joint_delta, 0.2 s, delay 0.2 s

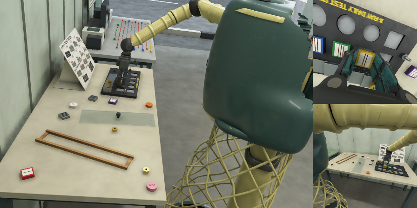R joints 93 44 54 90 -84 -51 18, 786 -282 52, 3 9 -100, -43 90 7, 43. Torso joints 838. Base. Camera -60 1178 835, 33 -81 -48, -89 -44 13

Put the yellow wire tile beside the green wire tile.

R486500507493492503499488 T502 B500500500
